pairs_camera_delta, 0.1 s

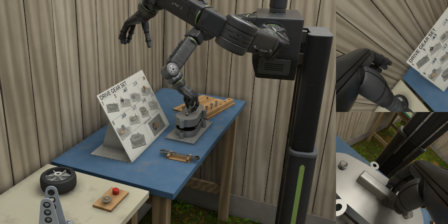R 108 -18 1860, 2 91 41, 93 13 -35, 10, tips 12 27 104, 19 51 105, 5 50 106, -9 36 47, -18 35 43. L -101 -234 1346, -2 93 37, 79 24 -56, 81, tips 13 10 103, 18 -89 104, 3 -90 105, -11 -90 102, -24 -88 86. Base. Camera 782, 2 -93 -37

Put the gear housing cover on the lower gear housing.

R: position x=+0 y=+11 z=+4 rotation rx=+0.0 ry=+0.1 rz=+0.2 grip=-10 thumb thumb_x=+2 thumb_y=+24 thumb_z=-10 index index_x=-1 index_y=-11 index_z=-4 middle middle_x=-1 middle_y=-13 middle_z=-6 ring ring_x=+0 ring_y=-1 ring_z=+0 little little_x=+0 little_y=+0 little_z=+0 | L: position x=+0 y=+0 z=+0 | base forward=+0 left=+0 turn_left=+0.0
